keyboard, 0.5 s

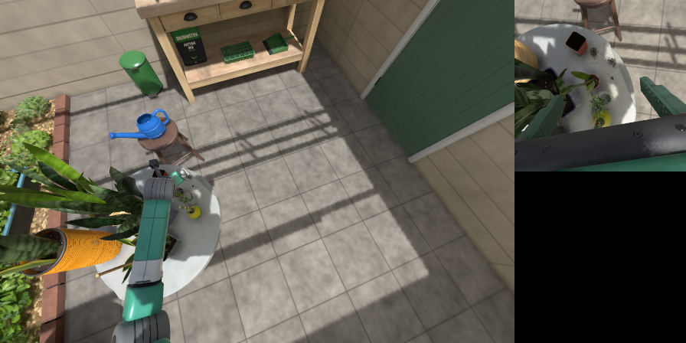R -359 681 220, -33 86 39, 76 0 65, 110. Camera 1529, 0 93 36, 100 0 0

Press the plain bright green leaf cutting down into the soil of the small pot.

> a4 r2 w3
